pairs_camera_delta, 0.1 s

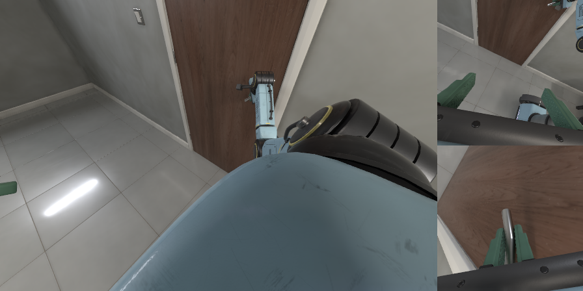R 179 -262 792, 1 -1 100, -19 -98 -1, 16. L -421 59 274, 40 -2 92, 89 25 -38, 110. Camera 1383, 0 -68 -73

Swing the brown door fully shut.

R: position x=+1 y=-8 z=+0 rotation rx=+5.0 ry=-4.8 rz=+5.1 grip=-16 | L: position x=+1 y=-1 z=+1 rotation rx=-0.1 ry=-0.1 rz=+0.1
